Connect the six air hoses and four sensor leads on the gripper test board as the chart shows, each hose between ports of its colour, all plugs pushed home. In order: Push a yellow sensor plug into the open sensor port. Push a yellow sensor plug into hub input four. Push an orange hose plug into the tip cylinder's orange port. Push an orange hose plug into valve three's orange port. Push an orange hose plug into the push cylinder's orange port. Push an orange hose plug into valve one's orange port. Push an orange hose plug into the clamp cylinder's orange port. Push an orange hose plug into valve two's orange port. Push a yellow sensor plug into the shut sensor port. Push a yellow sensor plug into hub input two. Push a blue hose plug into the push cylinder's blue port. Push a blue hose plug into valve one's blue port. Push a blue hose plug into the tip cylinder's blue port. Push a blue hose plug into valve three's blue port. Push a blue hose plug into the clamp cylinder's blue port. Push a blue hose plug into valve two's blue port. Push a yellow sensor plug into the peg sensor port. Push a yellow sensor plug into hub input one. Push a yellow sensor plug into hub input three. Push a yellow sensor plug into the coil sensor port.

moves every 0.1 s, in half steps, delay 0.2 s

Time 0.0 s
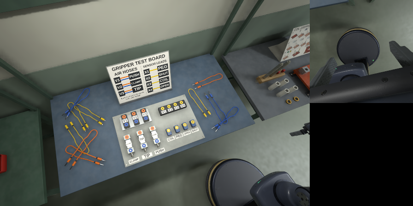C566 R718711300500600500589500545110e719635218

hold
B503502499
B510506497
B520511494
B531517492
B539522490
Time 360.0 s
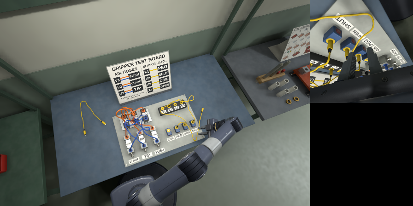C566 R582740306447584506488500401024e547670253

R509502537508560517500
R514504538505562507500
R515506538503562504500
R517508538502564500500
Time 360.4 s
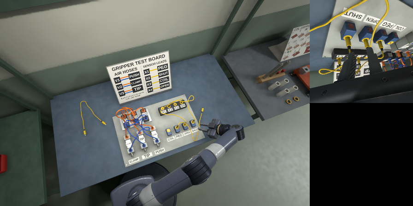C566 R584740314443574536447499415024e552672249

R519508536502564498500
R519506536500564498500
R519508536500564498500
R519510534500564498500
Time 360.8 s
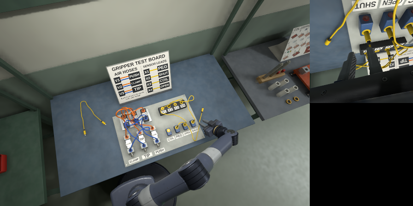C566 R588742323465572559414499450024e547665246

R521512531498564498500
R521512533500564498500
R524518539500560498500
R525524545500552498500
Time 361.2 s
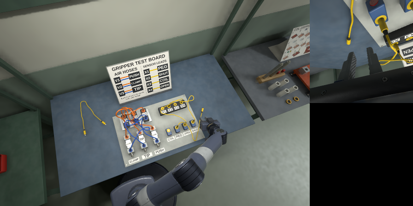C566 R593745330497573568400499497024e540659246

R521534550500536498500
R517540550500516498500
R514538540500504498500
R508528527
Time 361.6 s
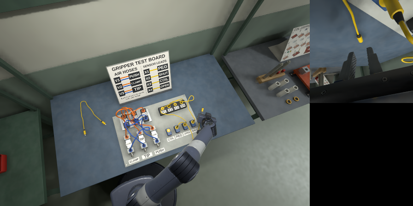C566 R598751341519573566404499529024e537661252

R502510512
hold
hold
hold
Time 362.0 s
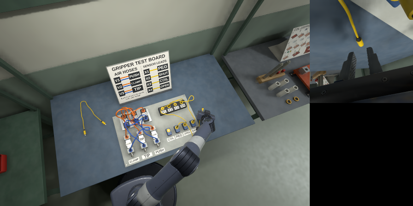C566 R600756346520573566405500530024e539667258

hold
hold
R497498496
hold
R500496498
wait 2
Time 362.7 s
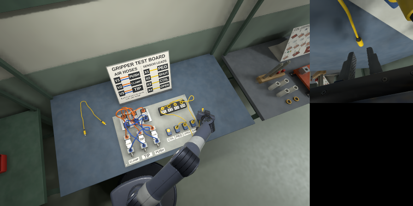C566 R599756345520573566405500530024e539667258

R501508506498502500500
R504518514
R505526522498502500500
R507530523498502500500
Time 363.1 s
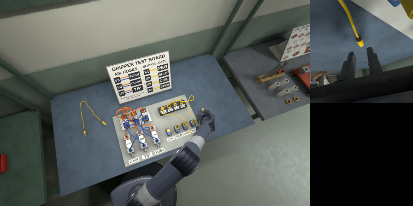C566 R600757347521573565405500530024e539667258

R505530520
R504526514
R501520508
R500514502
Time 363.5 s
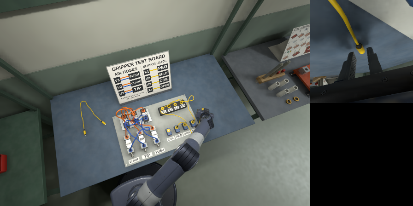C566 R602764351521574564405500531024e541673263

hold
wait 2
R498500500500500500475
hold
hold
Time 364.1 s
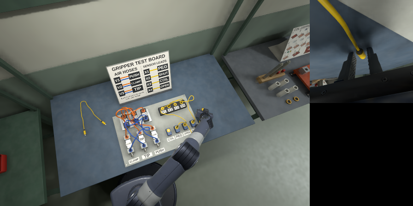C566 R602767352521574564405500531024e542676264

hold
hold
hold
hold
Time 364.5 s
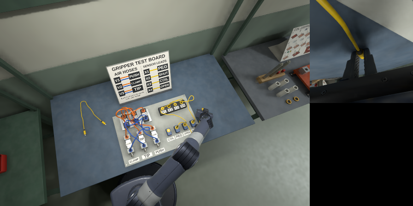C566 R602767352521574564405500531012e542676264

hold
R500478500
R500454498
R490430485498498500500
R478420471496494501500
R455422470484480504500
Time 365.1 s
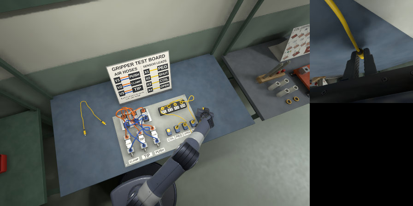C566 R602762352521574564405500531012e541674263

R438432476469466508500
R431446483461458508500
R436458487458454504500
R436466489458454500500
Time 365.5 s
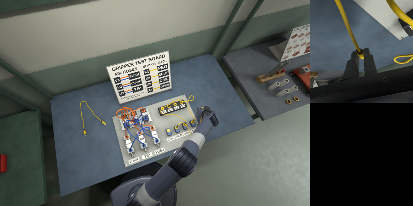C566 R593746346510582557402500518012e535664257

R434472491457454498500
R430478494457454494500
R430484494458452490500
R430490494460452487500
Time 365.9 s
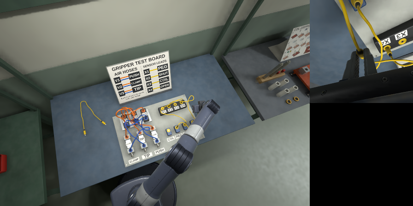C566 R579738344496595530401501484012e532665262

R432494493461454483500
R435498495463456479500
R437502497464456477500
R439504498468454474500
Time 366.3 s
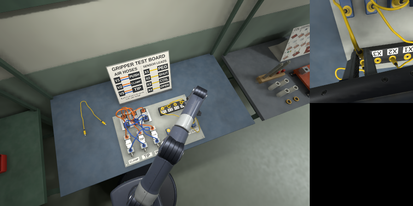C566 R565736342501600499413500451012e524668270

R439504500470454472500
R442502502473456469500
R442504506477456467500
R443502510481456464500
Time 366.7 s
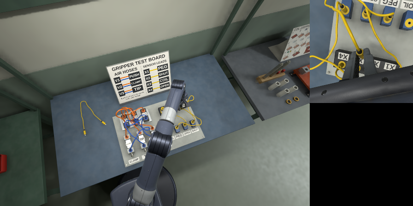C566 R551737342525594478435500424012e512669276

R442504516483456464500
R437508525485458464500
R432516534489462467500
R441536528495476478500
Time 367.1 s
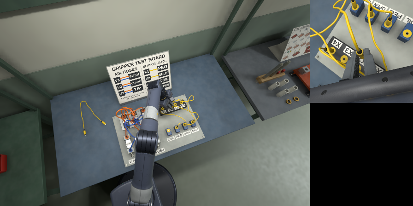C566 R539738345556580478463500407012e498667278

R462550514499490492500
R480548505
R492534499
R497518496
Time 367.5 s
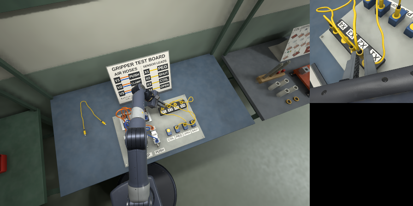C566 R527745351572568486482499402012e488672282

R500504498
hold
hold
hold
hold
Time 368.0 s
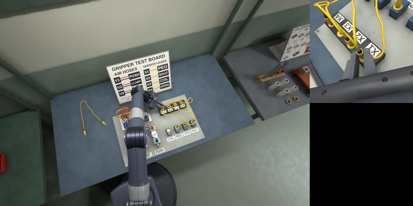C566 R526750351572568486482499402012e487674283

R502498498
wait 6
R502502498500500498500
R502506498501500496500
R502508498501500496500
R502510498
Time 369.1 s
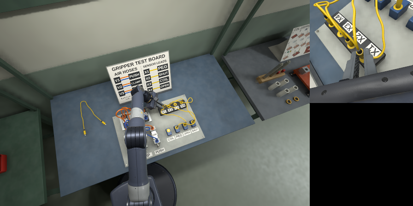C566 R526750351572568486482500402012e487674283

R500510498
R500510498
R500510498
R500508498500500500500
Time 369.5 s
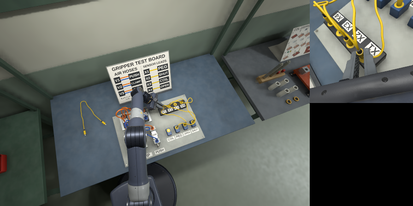C566 R526753351573567487482500402011e487675284

R500506498
hold
hold
R500508498
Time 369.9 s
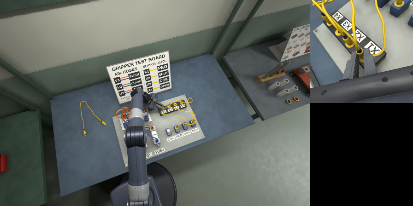C566 R526754351574566487482501402012e487676285

R500514498
R500518498
R500520498
hold
hold
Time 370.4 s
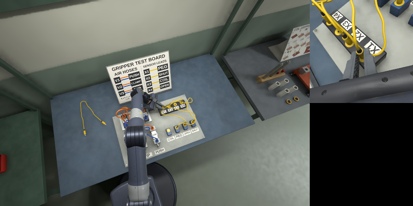C566 R526754351574565487482501402012e486677285

R500508498
R500504498501500504513
R502502498
R502500498
hold
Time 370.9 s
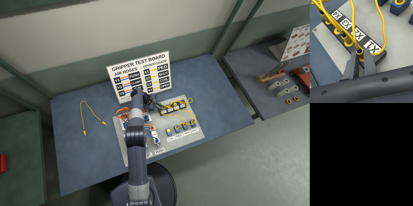C566 R526755351574566487482501402015e486677285

R498496498500500500500
R488486502
R474476504
R460462506
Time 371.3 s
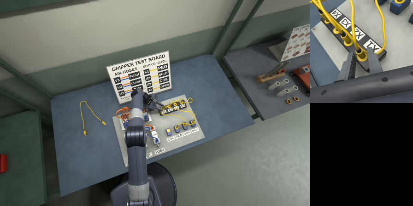C566 R526755351574566487482501402025e487677285

R450452507
R439442511
R431436512
R429434512
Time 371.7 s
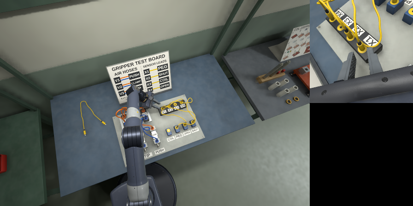C566 R518748352574566487482501402025e483675284

R427432512
R429436512
R433436511
R452444505501500510500
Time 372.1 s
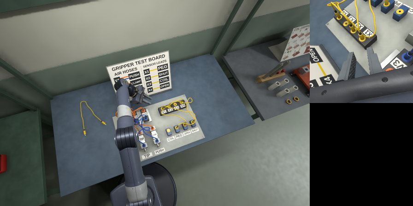C566 R502734355573567487482501402025e475676283

R471454496503500520500
R488458490506500527500
R496464488506500531500
R500464488507500533500
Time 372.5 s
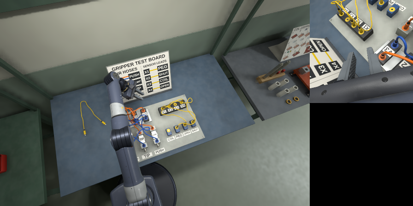C566 R490722357568572487482500402025e472676282

R498466488505500536500
R498464488505500536500
R500464486507502535500
R498464486507502535500
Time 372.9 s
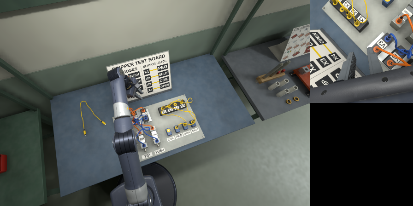C566 R489714354549587491482500402025e477668277

R498462486507500533500
R498464488507500533500
R498464488505500534500
R499468490504500528500
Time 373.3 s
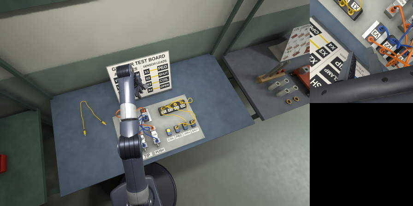C566 R489706352525597496482500402025e484661271

R499474490503500522500
R499482492502500516500
R501488494501500510500
R499492496501500506500
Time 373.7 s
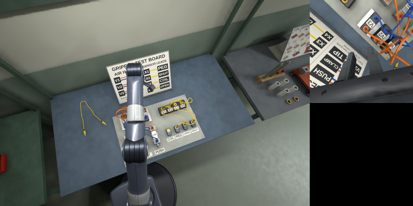C566 R488700350504600499482500402025e489657268

hold
hold
hold
R483508492
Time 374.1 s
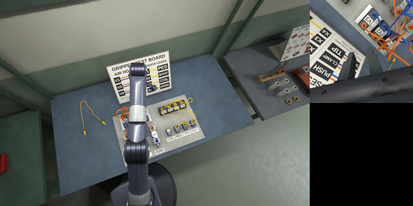C566 R488698349498600500482499402025e490656267

R461516483502496500500
R438522476502484502500
R425526472500472502500
R411530468499458504500
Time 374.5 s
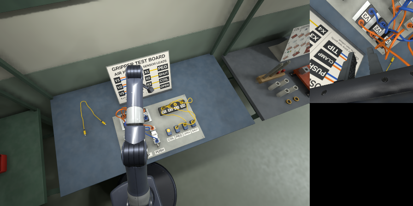C566 R482701347498600500485500401025e488655265

R402526463499446506500
R402522461499442508500
R404518463499442508500
R404514463499442506500
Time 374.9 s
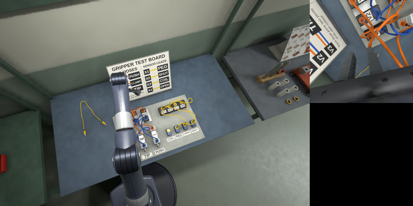C566 R462707340495600498520499402025e482651259

R400512462497440507500
R402510461495440507500
R404510463495440505500
R404512463495440505500
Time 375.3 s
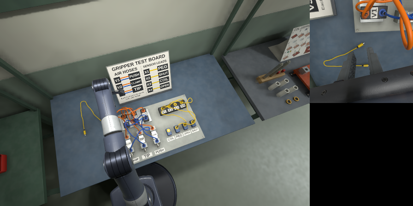C566 R441711332493600494560499420025e474651257

R404516463495440505500
R408526463495442505500
R410536462494442503500
R419546467494442503500
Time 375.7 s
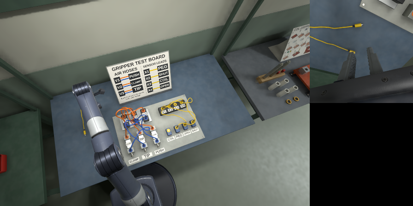C566 R419714324494599486590499456025e465655258

R423556468492440503500
R433568469492442501500
R440576472494444501500
R446588473494452501500
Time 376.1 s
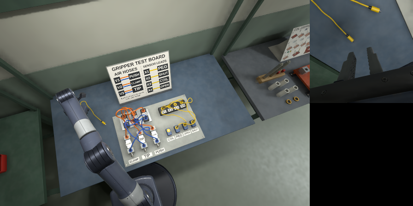C566 R401725317501598480600499499025e452663261

R458594474496464501500
R476588475498480500500
R493570479
R502550486
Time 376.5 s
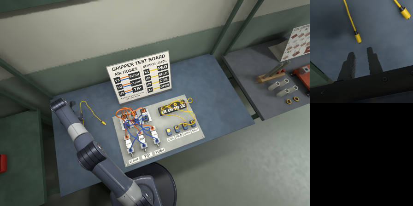C566 R390745312508597478595499532025e442673264

R503532492
R503516495
hold
hold
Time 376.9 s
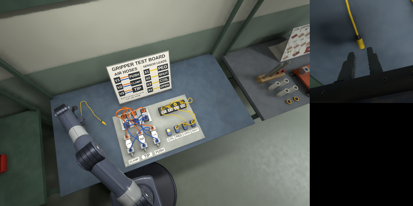C566 R390756309509597477595499532025e440674263

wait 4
R504496499
hold
hold
hold
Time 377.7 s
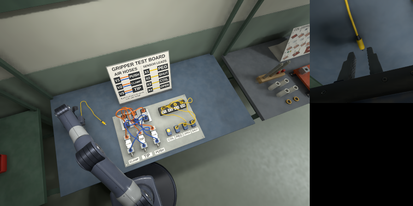C566 R390756309508597478595499532025e440674263

R502510498
R502522498502498502500
R503532495
R503536495502500502500
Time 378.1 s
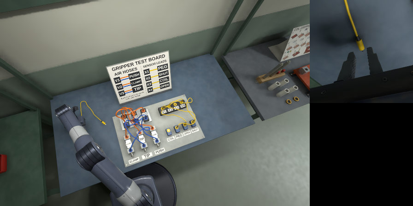C566 R390757309508597478595499532025e440674264

R501534496502500502500
R503528495
R503518495
R504512497
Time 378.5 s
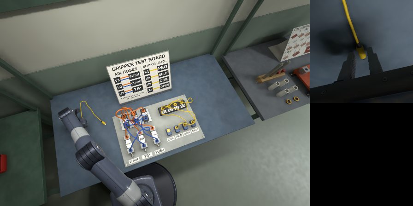C566 R390765308507598479594500533025e439676264

R502506498
hold
R502498498500500500475
hold
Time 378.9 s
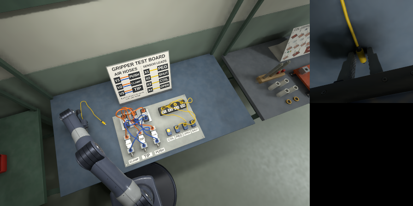C566 R390768308507598479594500533025e438677264

hold
hold
hold
hold
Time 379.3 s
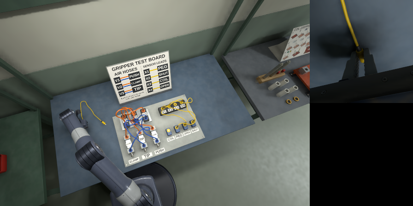C566 R390768308508598479594500533012e438677264

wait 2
R506478497
R509458491500502502500
R518460473500510502500
R526474458500522500500
R522484458498540498500
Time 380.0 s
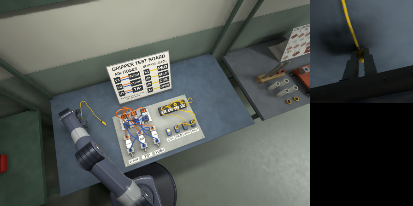C566 R391763307507598479595500533012e440674263

R517492465496554499500
R516498471496560501500
R516500471498558500500
R520512467498540500500
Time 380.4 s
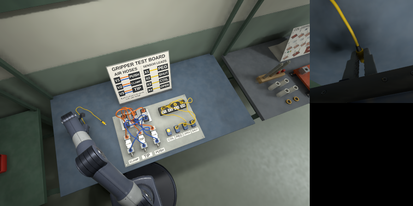C566 R395760299501597477600500505012e445665258

R521524465500522500500
R515530478500510500500
R507528491
R504516497
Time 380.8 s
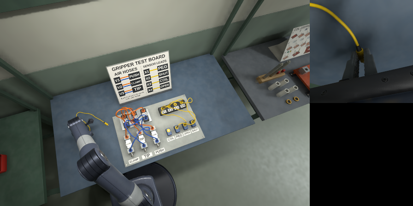C566 R399763292494597477597500474012e449659254

hold
R502498500
hold
hold
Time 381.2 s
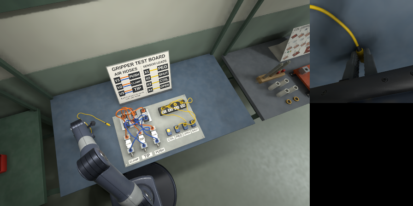C566 R399767291493597477596500473012e448660255

hold
R502498500500500500513
hold
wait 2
R502494498500500502497
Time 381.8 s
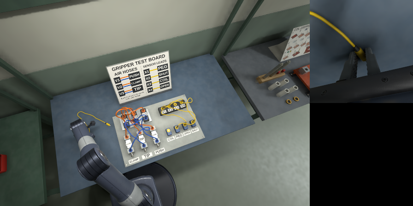C566 R399767291493597477596500473024e448660255

R502486498
R502476500
R502468500
R502464500
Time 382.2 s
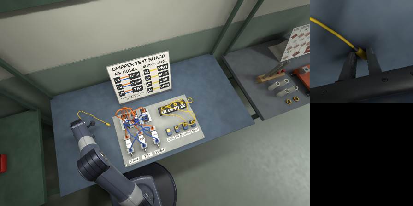C566 R399766291493597477596501473022e449660255

R502462500
R502472500500500500503
R502486500
hold
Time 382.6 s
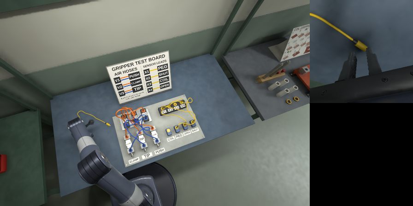C566 R399759291493597477596501473022e451657252

hold
hold
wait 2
R500498502496494501500
R499498504492490501500
